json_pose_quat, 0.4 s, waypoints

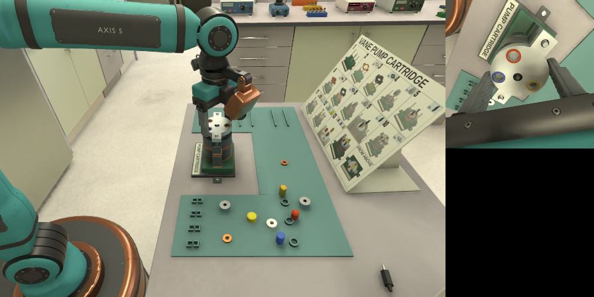R 587 162 119, 0 0 -100, 67 74 0, 76. Camera 609 -406 496, -1 78 -63, 100 0 -1
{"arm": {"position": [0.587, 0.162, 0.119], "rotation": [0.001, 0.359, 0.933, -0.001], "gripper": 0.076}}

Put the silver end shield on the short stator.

{"arm": {"position": [0.587, 0.162, 0.106], "rotation": [0.001, 0.359, 0.933, 0.000], "gripper": 0.069}}
